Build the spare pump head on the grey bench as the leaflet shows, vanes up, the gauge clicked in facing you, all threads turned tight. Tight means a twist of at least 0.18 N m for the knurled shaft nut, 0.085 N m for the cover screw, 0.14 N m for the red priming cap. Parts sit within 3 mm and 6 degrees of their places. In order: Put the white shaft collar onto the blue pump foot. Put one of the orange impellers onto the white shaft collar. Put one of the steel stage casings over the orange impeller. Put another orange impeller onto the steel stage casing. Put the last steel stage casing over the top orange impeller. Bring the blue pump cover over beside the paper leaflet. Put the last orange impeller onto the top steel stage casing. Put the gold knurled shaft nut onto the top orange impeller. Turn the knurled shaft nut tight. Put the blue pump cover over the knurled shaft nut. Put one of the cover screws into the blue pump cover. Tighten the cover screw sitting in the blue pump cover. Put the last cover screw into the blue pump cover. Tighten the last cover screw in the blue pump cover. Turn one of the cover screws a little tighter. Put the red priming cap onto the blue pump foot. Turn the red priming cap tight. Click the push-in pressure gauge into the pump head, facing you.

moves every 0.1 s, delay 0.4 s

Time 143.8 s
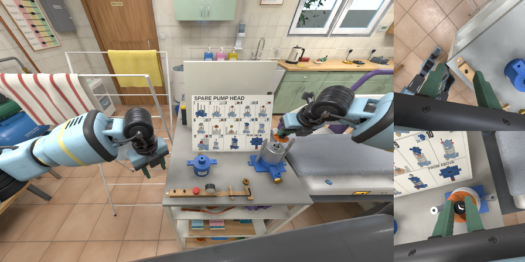C541 R589596354500588547600501499019e639552269 L457612316500600501580499560048e385566280 E492540

L451502471
L459504475
L471505482
L482505489
L491504495
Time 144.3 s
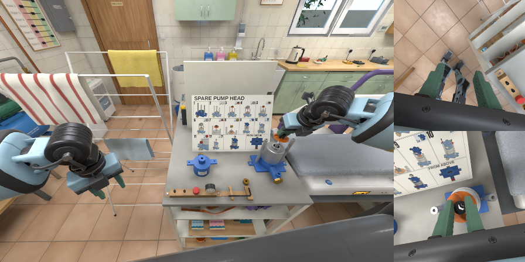C541 R589596354500588547600501499019e639552269 L428612299500600501580499560048e363563252 E492540

L496502499
hold
L500500500
hold
R500501501500499500500
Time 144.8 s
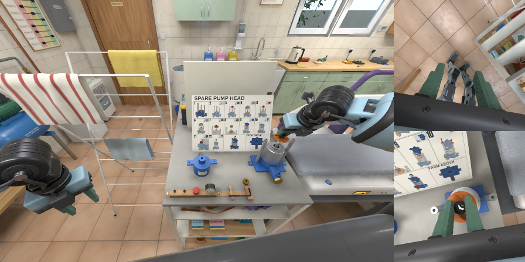C541 R589596354500588547600500499019e639552270 L416614292500600500580499560048e359562240 E492540

R501502502500498500500
R502505502500498500500
R501507502500498500500
R500509501
R500510500
R500509500
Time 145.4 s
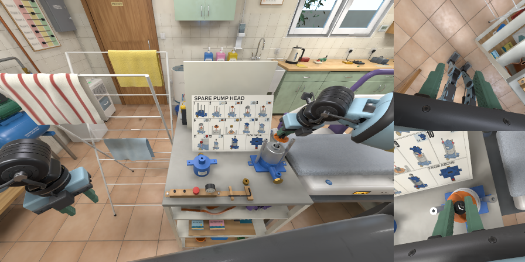C541 R589597355499588547600500501019e639552269 L416614292500600500580500560048e359562240 E492540

R500507500
R500504500
hold
hold
R500505500
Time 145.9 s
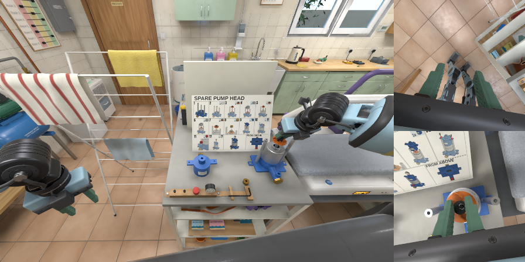C541 R589602355499588547600500502019e639553269 L416614292500600500580500560048e359562240 E492540

R500510500
R500513500
R500513500
R500511500
R500506500
